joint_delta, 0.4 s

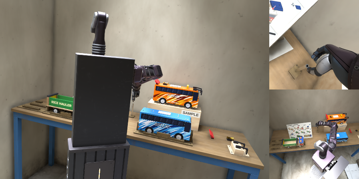R joints 94 62 -121 76 65 -37 56, 572 -429 931, 0 0 -100, 93 -38 0, 30, tips 13 18 104, 20 61 105, 5 61 105, -8 34 56, -18 33 50. Torso joints 711. Base. Camera -923 189 1358, 90 -37 -20, -36 -93 11

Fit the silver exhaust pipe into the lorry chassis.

R486497501496488510513501t500499500i500500500m500500500r500500500l500500500 B500500500
